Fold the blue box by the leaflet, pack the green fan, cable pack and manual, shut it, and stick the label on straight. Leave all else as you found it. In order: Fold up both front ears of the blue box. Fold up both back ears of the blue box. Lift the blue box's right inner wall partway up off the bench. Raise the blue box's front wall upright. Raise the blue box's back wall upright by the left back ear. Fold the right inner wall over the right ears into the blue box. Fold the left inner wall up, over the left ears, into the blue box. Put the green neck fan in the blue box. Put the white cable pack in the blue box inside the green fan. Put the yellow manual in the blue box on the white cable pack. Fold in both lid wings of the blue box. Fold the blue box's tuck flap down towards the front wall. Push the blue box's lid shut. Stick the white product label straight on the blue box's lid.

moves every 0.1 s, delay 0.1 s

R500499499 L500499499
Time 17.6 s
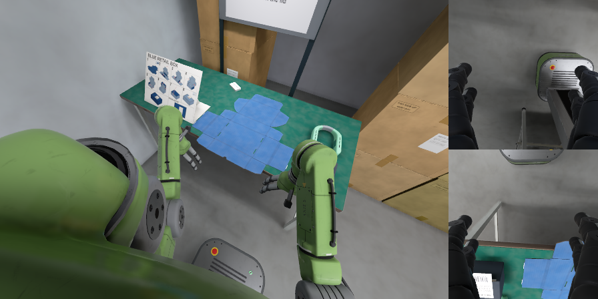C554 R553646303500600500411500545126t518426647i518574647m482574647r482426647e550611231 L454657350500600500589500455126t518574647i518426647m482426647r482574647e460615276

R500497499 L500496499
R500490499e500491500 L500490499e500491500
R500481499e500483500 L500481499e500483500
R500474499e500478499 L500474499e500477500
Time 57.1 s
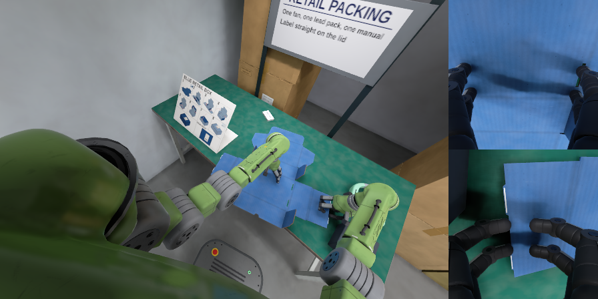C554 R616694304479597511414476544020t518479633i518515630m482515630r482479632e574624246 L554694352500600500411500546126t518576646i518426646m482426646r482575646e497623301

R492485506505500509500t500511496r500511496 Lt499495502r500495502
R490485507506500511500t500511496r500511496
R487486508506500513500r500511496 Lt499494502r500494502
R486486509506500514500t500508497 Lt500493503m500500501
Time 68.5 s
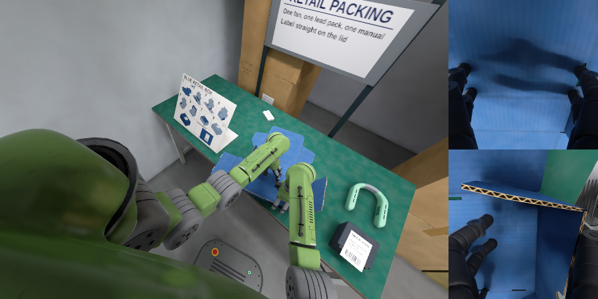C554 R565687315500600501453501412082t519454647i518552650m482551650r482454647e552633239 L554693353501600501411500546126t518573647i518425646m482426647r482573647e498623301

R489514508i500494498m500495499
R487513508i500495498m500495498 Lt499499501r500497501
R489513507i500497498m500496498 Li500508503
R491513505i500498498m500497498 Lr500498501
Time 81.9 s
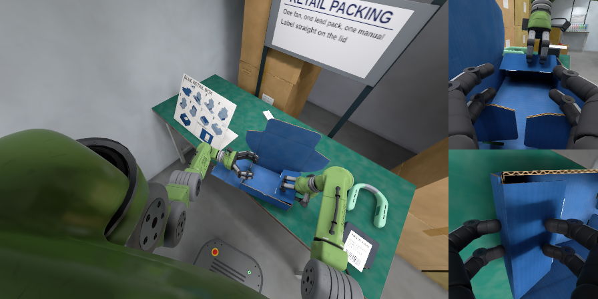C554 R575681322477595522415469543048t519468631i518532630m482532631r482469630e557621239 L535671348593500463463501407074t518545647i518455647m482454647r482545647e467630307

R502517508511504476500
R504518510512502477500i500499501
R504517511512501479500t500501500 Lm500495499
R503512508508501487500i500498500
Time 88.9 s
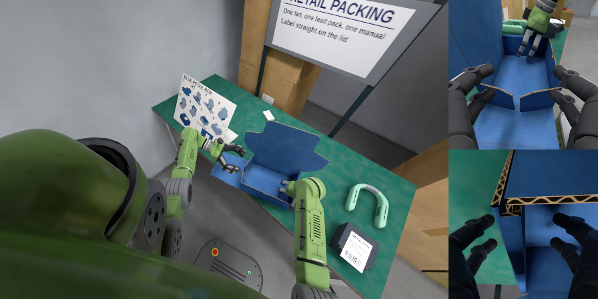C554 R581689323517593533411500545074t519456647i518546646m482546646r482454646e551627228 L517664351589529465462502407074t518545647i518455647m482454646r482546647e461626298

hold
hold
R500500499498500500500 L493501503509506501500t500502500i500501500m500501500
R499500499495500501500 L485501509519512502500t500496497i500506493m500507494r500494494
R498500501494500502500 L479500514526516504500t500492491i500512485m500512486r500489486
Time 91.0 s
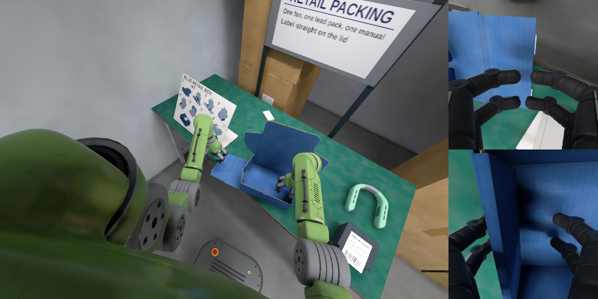C554 R578690324506600497411507545076t519454647i518546646m482546646r482454646e556619250 L491687368521597489413523544008t518514628i518490627m482491627r482510627e466635299

Lt500500501
hold
Li500498501
hold
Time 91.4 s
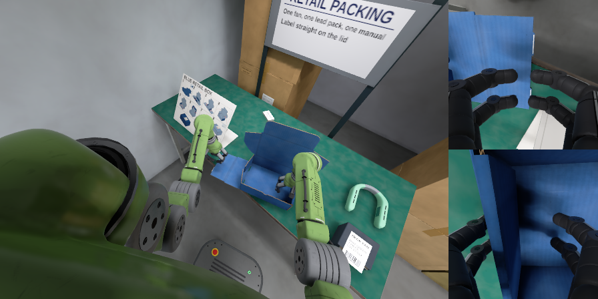C554 R578689324506600497411507545076t519454647i518546646m482546646r482454646e556619251 L491687368520597490413523544014t518515631i518485630m482485630r482515630e466635298

R501499500
hold
R500499499
hold
hold
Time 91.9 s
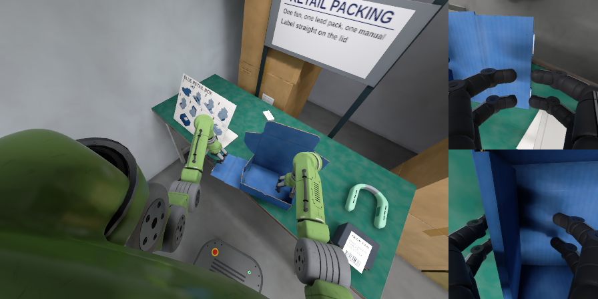C554 R578689324506600497411507545076t519454647i518546646m482546646r482454646e556619251 L491687368520597490413523544015t518516631i518485631m482485630r482515630e466635298

R497503503500499500500 L500512499500499500500
R495508507500498500500 L499524499500498500500
R495512506 L499526499
R498513502 L500519499
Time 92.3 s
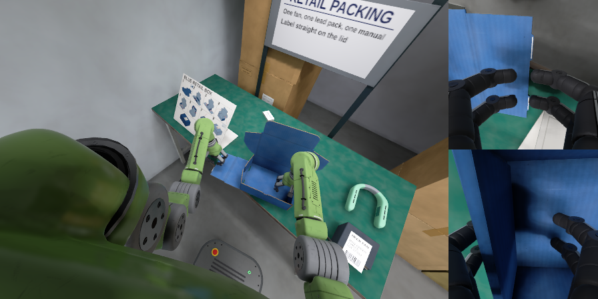C554 R577692326506600497410507544076t519454647i518546646m482546646r482454646e556619253 L491693368520597490412523543015t518516631i518485631m482485630r482515630e466636298

R500512499 L502512498
R501513497 L503507497
R501513497i500502501m500501501 L506502498
R501513497 L508502497
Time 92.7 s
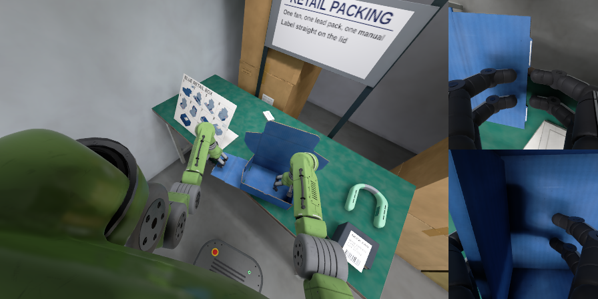C554 R577693328504600499410505544075t519454647i518544645m482545645r482454646e557620255 L492698368521597491412523543015t518516631i518485631m482485630r482516630e467637299

Ri500503502m500502502 L509502496
Rm500503502 L509501496
Ri500504502 L508499496
Ri500504502 L507497497r500497500
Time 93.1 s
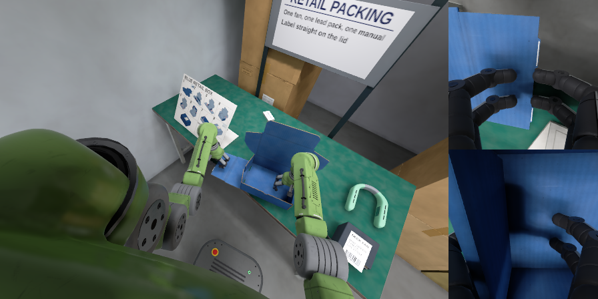C554 R577693328504600499410503543075t519454647i518545645m482545646r482454646e558620255 L494697367520598491412522543017t518518631i518485631m482485630r482518631e468637298

Rm500504502 L506494497499500499500t500495498
Ri500503502m500505502 L506491498499500498500r500494499
L507488497498500495500t500493497r500493498
Ri500502502 L508487497497500493500t500491496r500492497
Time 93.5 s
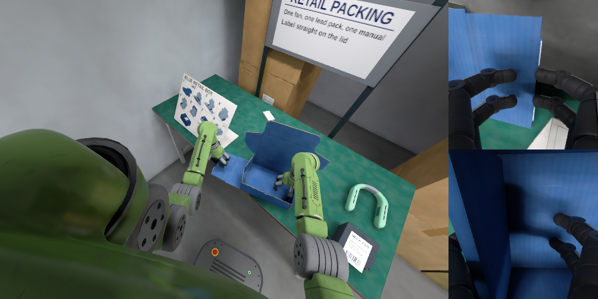C554 R577693328503600500410503543077t519454647i518547646m482544647r482454646e558620254 L495694367521597490413524543020t518521633i518485631m482485630r482520633e468637297

Ri500502502m500506501 L509486496495500491500t500490495r500491496
L511485495494500489500t500493496i500503499m500503499r500492496
Rm500507501 L514484494494500488500t500493496i500506497m500505498r500492496
Rm500508501 L516485493493500487500
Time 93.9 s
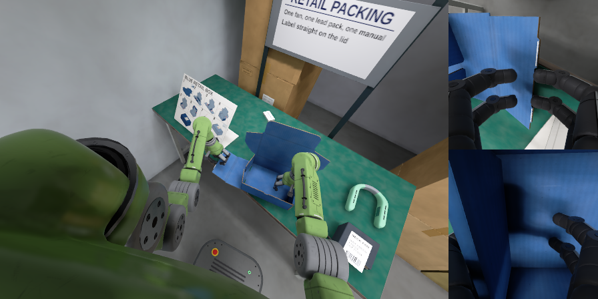C554 R578693328503600499410503543076t519454647i518546647m482544647r482454646e558620254 L496689366532594485416535541018t518519631i518485630m482485630r482518631e467635299

L518487492492500486500t500496499
L519489492492500486500
Rm500508500 L519491492493500486500t500499502i500501500m500502499r500498501
L519493491493500486500t500499502i500502499r500498501
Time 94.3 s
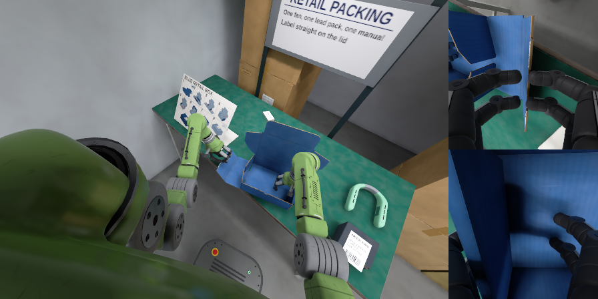C554 R578693328503600500410503544077t519454647i518547647m482545647r482454646e558620255 L502681364550584476425555537006t518512626i518490628m482490628r482511626e465633302

Rm500508500 L520496491493500486500t500499502m500503498r500497501
L519499492493500487500t500501503i500501500m500501500r500499502
L516503493495500491500t500503504i500498501m500498501r500502503
Ri500500501 L512506495499500497500t500504504i500496502m500496502r500505503
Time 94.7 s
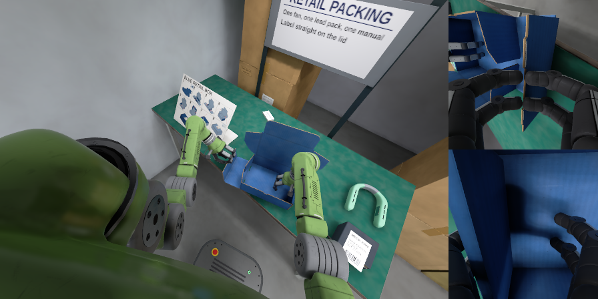C554 R577693328503600499410503544078t519454647i518548647m482546647r482454646e558620255 L509678360564571469436571531002t518510627i518492627m482492627r482507626e464632303

L506510497503500506500t500504503i500494503m500494503r500509506
Ri500499501m500508500 L501513499506501513500i500493503m500493503r500509504
L498515501508500517500t500503501i500494502r500508504
L498513502508500517500i500497501r500504502
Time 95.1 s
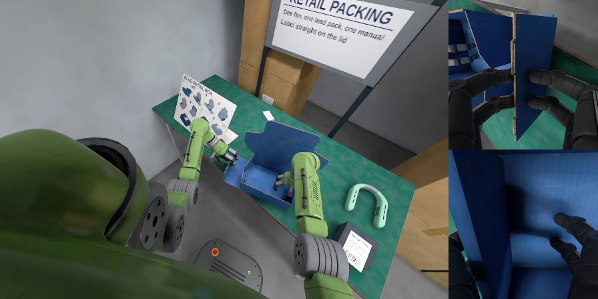C554 R577693328503600499410503544078t519454647i518547646m482546647r482454646e558620255 L510683359556578473430562535013t518514630i518485630m482485630r482515631e465634301

Ri500499502m500508500 L499508502505500511500t500502500i500500501m500499500r500499500
Ri500498502 Li500501500m500501500
Lt500500501
Rm500508500
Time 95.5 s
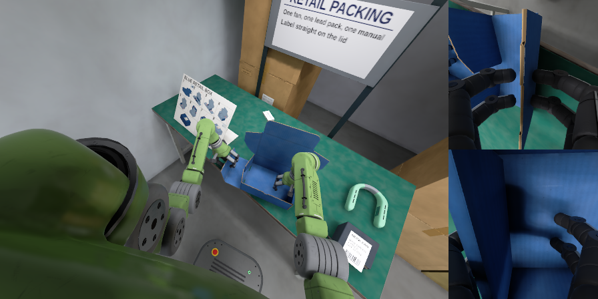C554 R577693328503600499410503544078t519454647i518547646m482546647r482454646e557620255 L509686360545586478422550538017t518517630i518484631m482484631r482517631e467635299

L501500500501500501500i500502500m500502500r500499499
Ri500498502 L500502501503500506500i500505500m500505500
L498504501506500512500i500505500m500505500
L497505502508500517500i500505500m500505500
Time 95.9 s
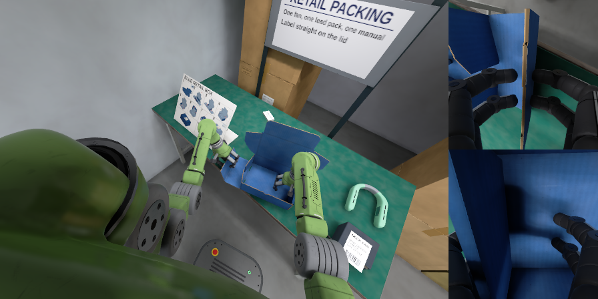C554 R577693328503600499410503544077t519454647i518547646m482548646r482454646e558620255 L508686360541589480420545539014t519517631i518487631m482487631r482516631e468635298

Rm500505500 L498505501508500518500t500500499i500505500m500505500
Ri500498502 L499504501506500513500i500505500m500505500
Rm500504500 L500501501504500507500i500505500m500505500e503504497
L503493499t500497499i500503498m500503498r500496499
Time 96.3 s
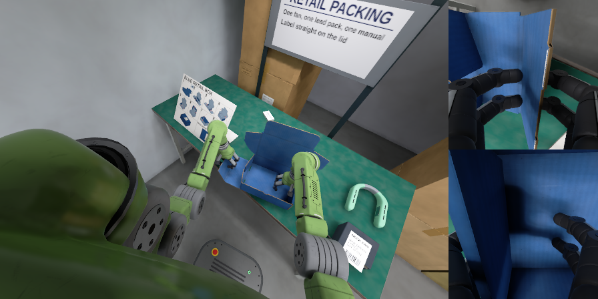C554 R577693328503600499410503544077t519454647i518547646m482548646r482454646e557620255 L506688361522597490413524543009t518517631i518492631m482492631r482516631e470636295

Rm500503500 L507483497t500489494i500513490m500513490r500484491
L509477496t500482489i500522481m500522481r500475483
Ri500498502m500502501 L511476495t500482487i500523479m500523479r500474480
L513475495t500484490i500523481r500476482
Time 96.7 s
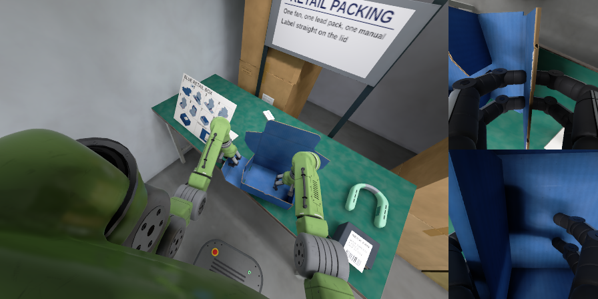C554 R577692328502600499410503544077t519454647i518546646m482548646r482454646e558620255 L509680359520597491412522543000t519511628i518497628m482496628r482511628e471635294

Rm500501501 L515476493m500523480
Ri500497502 L518478492500500501500i500523480
L520482491500500502500t500485489
Rm500500501 L523485490501500503500
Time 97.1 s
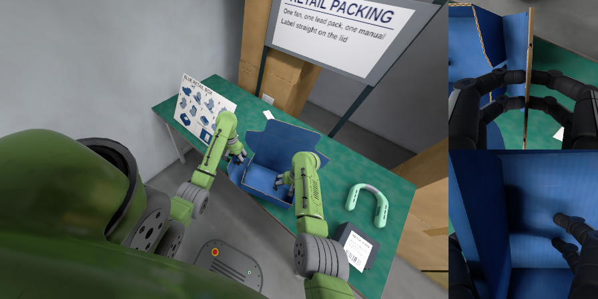C554 R577692328503600499410503543077t519454647i518546646m482548647r482454646e558620255 L515672357520598491412522543000t519511629i518496628m482496628r482511629e474631295

L524488489502500504500
L525492488503500506500
Rm500499500 L525495489504499508500
L518498492503499506500
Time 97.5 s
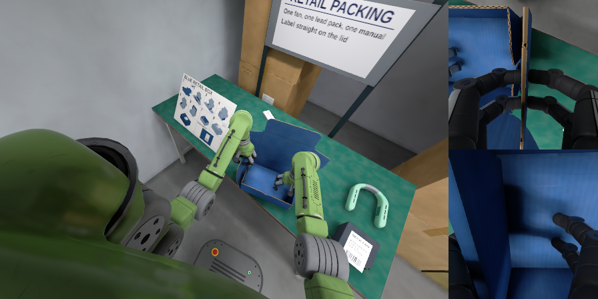C554 R577692328503600499410503544076t519454647i518546647m482547647r482454646e558620255 L525667352512599495411513544000t519511629i518496628m482496628r482511629e478629294

Ri500498501
hold
hold
Ri500499502m500498501 L493498503497500495500t499490494i500516488m500516488r500484490
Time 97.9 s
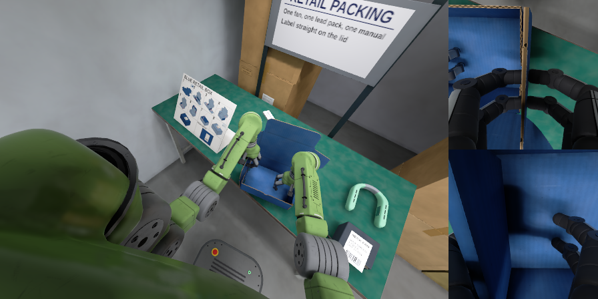C554 R577692328503600499410503544076t519454647i518546646m482548646r482454646e558620255 L528666351508600497411508544000t519511629i518496628m482496628r482511629e481628293

L485493505495500491500t500498499i500503498m500503498r500497499
L481489506495500489500t500501500i500499500m500499500r500501500
Rm500497501e498505501 L479486506495500489500t500502500m500498500e484489500
L475488509495500489500t500503499i500498499m500498499r500502499
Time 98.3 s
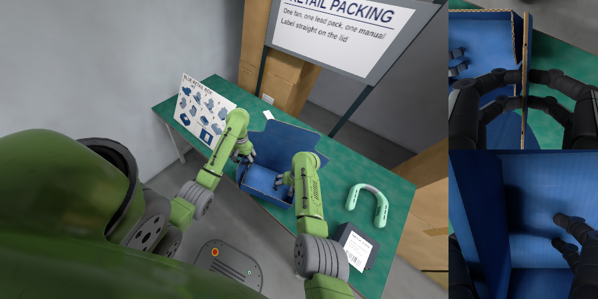C554 R577692328502600499410502543076t519454647i518546646m482548646r482454646e557620254 L522664352519598491412521543001t519512629i518495629m482495629r482512630e477627293

Rm500496501 L470494513495500490500t500503499i500498499m500498499r500502499
L463499517495500490500t500507500i500488500m500489500r500508500
L459501521495500491500t500512502i500482502m500482502r500513501
Rm500495501 L457506522496500493500t500516502i500478502m500478502r500518503
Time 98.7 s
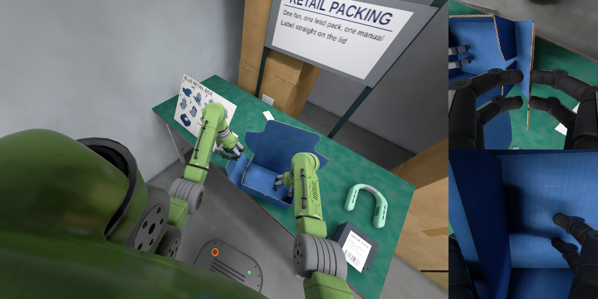C554 R577694328502600499410502544076t519454647i518546646m482548646r482454646e558621255 L509662358534593484417537541012t519517629i518489629m482490628r482517629e470625296

L458509521498500496500t499513503i500483502m500482502
Rm500495501 L464509517499500498500t499507500r500507500
Rm500495501 L473507514i500495500r500502499
Ri500500502 L486505508t500500499
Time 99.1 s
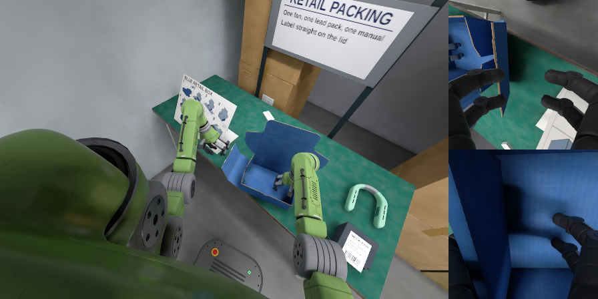C554 R577694328502600499410502543076t519454647i518545646m482547647r482454646e558621254 L494665365540590481420544540045t518532631i518471631m482471631r482532631e464623302

Rm500495501
Rm500494501 L501500500i500499500
hold
Ri500501502
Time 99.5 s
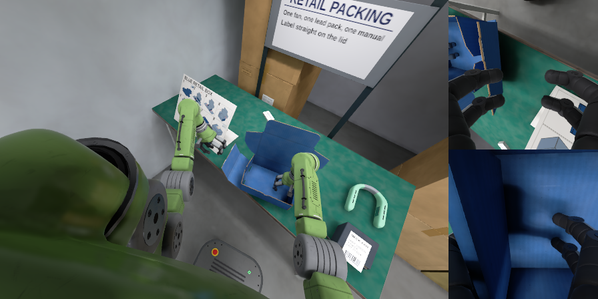C554 R577694328502600500410502543076t519454647i518545647m482547647r482454646e558621255 L490666367539590481419544540047t518532630i518469631m482469631r482531630e463623304

Rr500501501
L502500501
L503500502
Rm500493500r500501500
hold
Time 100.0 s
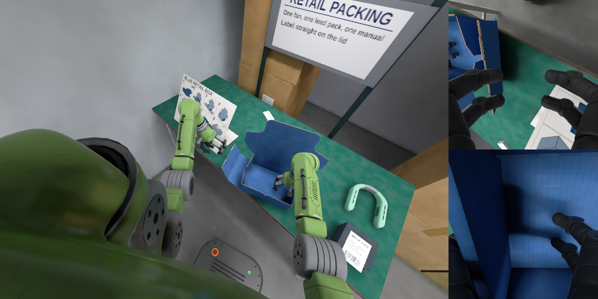C554 R577694328502600500410502543076t519454647i518545647m482547647r482454647e558621255 L491666368539590481419544540047t518532630i518469631m482469631r482531630e463623304

Ri500502501
hold
L501503500499500499500
Ri500502502 L501515500497499495500
Rr500500499 L501527499496499491500
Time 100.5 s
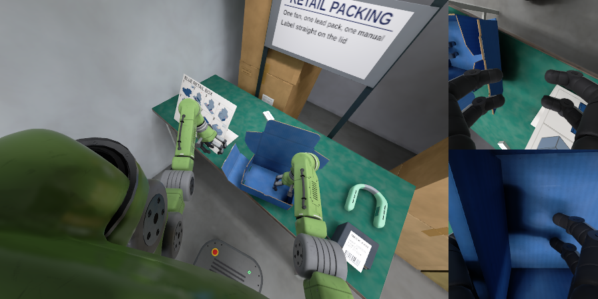C554 R577694328503600499410503543076t519454647i518546646m482545646r482455647e558621255 L491667368540590481420544540047t518532630i518469631m482469631r482531630e463623304

L501535499495499488500
L504534497494500487500
Rm500495501r500499500 L515523492493500486500
Rm500496501 L527510487493500486500
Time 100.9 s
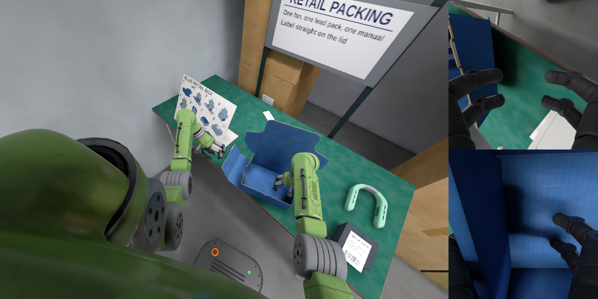C554 R577694328503600499410503543076t519454647i518546646m482545646r482455646e558621255 L492679367553581474427559535047t518532630i518469631m482469631r482531630e460628306

L533500485494499486500
Ri500503502 L534495484494499486500
L534492484494500486500
L533492483494500487500
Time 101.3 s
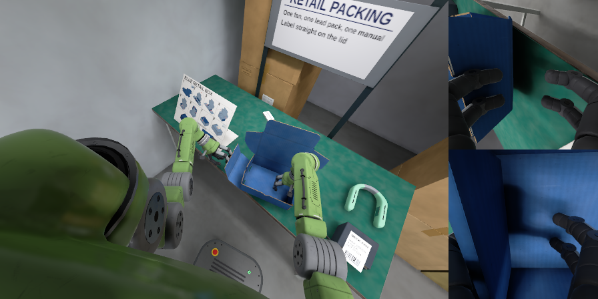C554 R577694328503600499410503543076t519454647i518546646m482545647r482454646e558621254 L502680361567567468439574529047t518532630i518469631m482469631r482531630e461629305

Rm500496501 L533494482494500487500
Ri500503502 L532496480494500487500
Rm500497501 L532497479495500489500
L531498479497500494500
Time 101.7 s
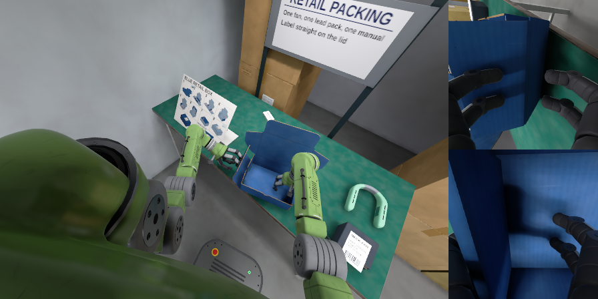C554 R577694328503600499410503543076t519454647i518546647m482545647r482454646e558621255 L518677353579549462456587521047t518532630i518469631m482469631r482531630e464631302

Rm500497500 L529499481501500503500
L525500485505500512500
L518501490509500518500
Ri500504501m500498500 L511503494510500521500m500499500
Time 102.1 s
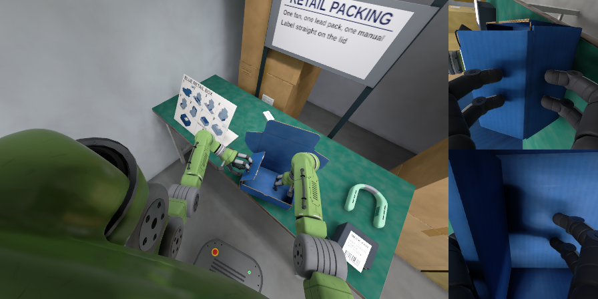C554 R577694328503600499410503543076t519454647i518546647m482545647r482454646e558621255 L528676346579548462457588521047t518532630i518469631m482469631r482531630e467633294

L507505497511500523500
L506506499511500523500
L505506499511500522500
Ri500503502 L505507499512499522500
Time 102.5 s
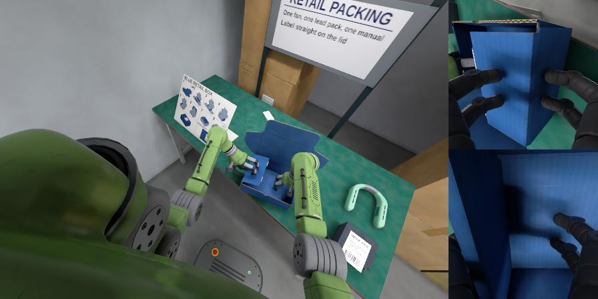C554 R577694328503600499410503544077t519454647i518546646m482546646r482454646e558621255 L532678344557577472431564534047t518532630i518469630m482468630r482531630e470633289

Rm500497501 L504510498514498521500
L504512499517497518500
L503513500520496513500
L503513502522495509500
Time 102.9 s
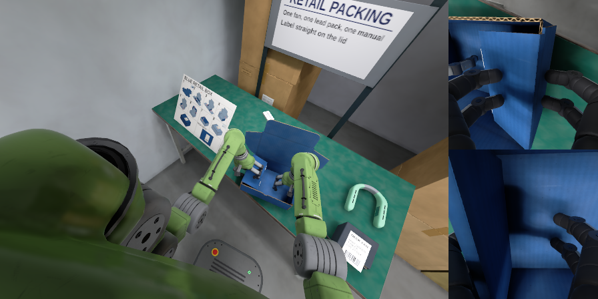C554 R577694328503600499410503543077t519454647i518546646m482546646r482454646e557621255 L532682344533594491415534541047t518532630i518469630m482468631r482531630e472634285

Rm500497501 L503514504524496506500i500500501
L504515507525497505500
L505516509524498504500
L505515509522499502500
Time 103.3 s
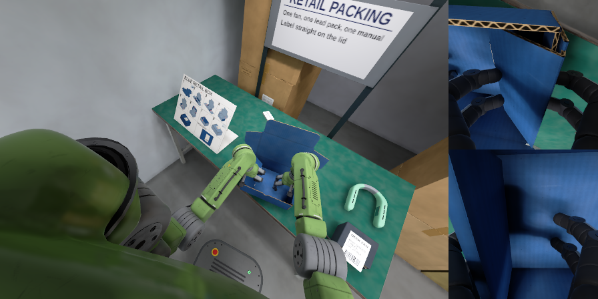C554 R577694328503600499410503544077t519454647i518547646m482546646r482454646e558621255 L533687346523594523411511544048t518532630i518468631m482468631r482532630e469638275

Rm500497501 L503510506514499501500
L502504503
Ri500502502 Li500502500
hold
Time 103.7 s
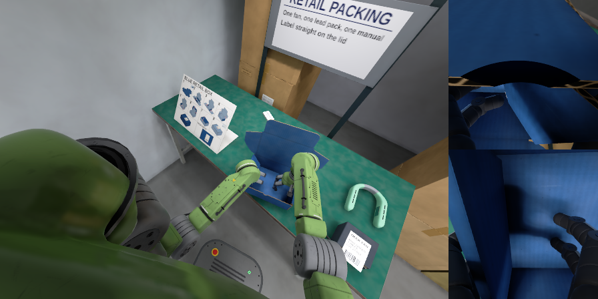C554 R577694328503600499410503544077t519454647i518547646m482546647r482454646e557621255 L535691349520588543410500543049t518532630i518467631m482468631r482532630e466640270

L500501502t500500501i500501500m500503500
L499502502m500505500
L498502502
L497502502m500505500
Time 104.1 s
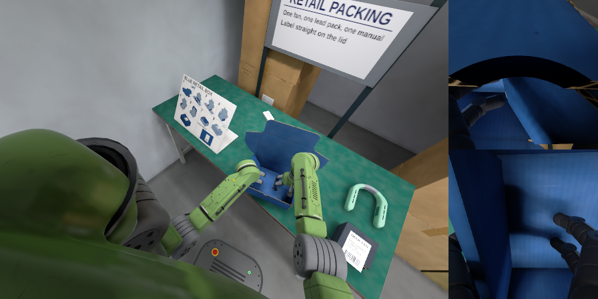C554 R577694328503600499410503544077t519454647i518546646m482546647r482454646e557621255 L534691349521588543410500543049t518532631i518467631m482470631r482532630e466640270

L497502502m500505500
L497502502i500501500m500505500
L497502503m500505500
L497502503i500502500m500501500r500499500
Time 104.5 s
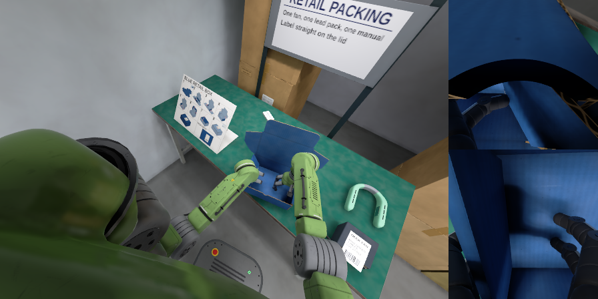C554 R577694328503600500410503544077t519454647i518546647m482546647r482454646e557621255 L533692350521588543410500543049t518532631i518467631m482475631r482532630e465641270

L497502502t500496499i500507498m500506498r500494499
L497502502
L497502502
Ri500501502 L496502503t500499499i500505498m500506497
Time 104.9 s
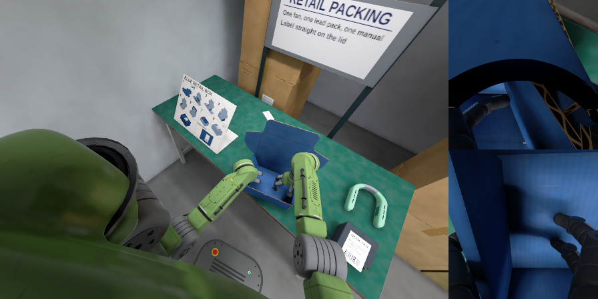C554 R577694328503600500410502544077t519454647i518547647m482546647r482454646e557621255 L532692350521588543410500543044t518529631i518469631m482476631r482528630e465641270

R500513495 L496502503t500499499i500506498m500506497r500498499
L495502503t500499499m500507497r500497499
L495502503t500498500i500507498m500508497r500497499
L496502502t500498499i500508497m500509496r500497499
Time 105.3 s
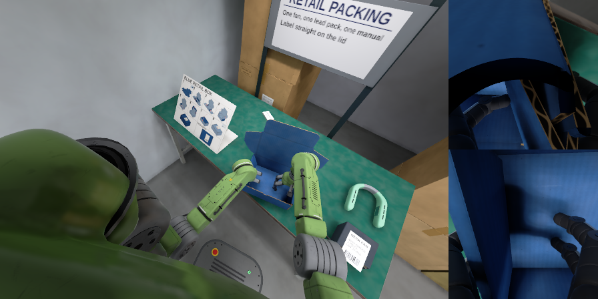C554 R577694329502600500410502544077t519454647i518547647m482547647r482454646e557621255 L531693351521588543410500543041t518528630i518470630m482476631r482525629e464641270

L497502502i500508497m500510496r500497499
Ri500500502m500496500 L498502502t500498499i500509497m500510495r500497499
Lm500511495r500497499
Lt500493499i500513496m500515494r500492498
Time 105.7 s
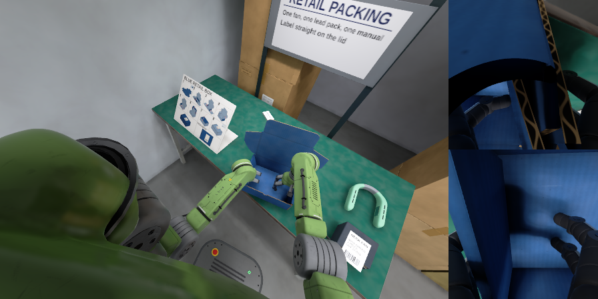C554 R577694328502600500410502544077t519454647i518547647m482547647r482454646e557621255 L531693351521588543410500543036t518525629i518473630m482478630r482522628e464641270

Lt500493498i500513495m500516494r500491498
L497502501t500492498i500513495m500516494r500491498
Lt500494499i500512496m500516494r500492498
Ri500499501m500496500 Lt500494499i500510497m500515493r500492498
